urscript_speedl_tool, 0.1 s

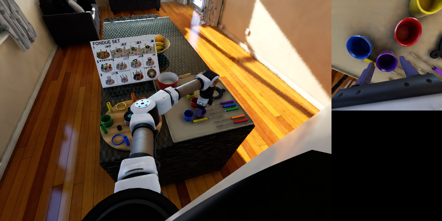R 205 650 563, 0 100 0, 51 0 86, 70. Base. Camera 1434, 0 76 65, 100 0 0

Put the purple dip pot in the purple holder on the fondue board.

speedl(in_tool([0.002, 0.000, 0.021, 0.00, 0.00, 0.00]), a=5)
rq_move(92)
set_base([0.000, 0.000, 0.00])
